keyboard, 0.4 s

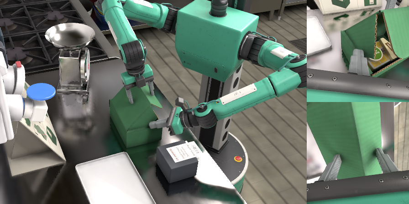R 3 954 1301, 19 98 8, 91 -21 37, 75. L 51 1019 1208, -88 42 19, 22 0 98, 0. Base. Camera 1115, 3 60 80, 100 -5 0

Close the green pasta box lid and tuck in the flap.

R> d4 f9 w2 k4 j9 x15 L> a1 f10 w1
